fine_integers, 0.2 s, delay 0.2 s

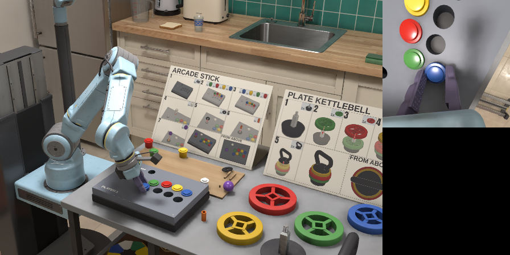R 535 -150 72, 35 21 -91, 50 -87 -1, 33. Camera 1314 -1195 912, -45 77 -44, 86 51 1
53488,-14993,7191,-28647,-7633,-6133,3259

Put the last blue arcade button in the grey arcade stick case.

53558,-15138,8067,-28649,-7642,-6135,4760
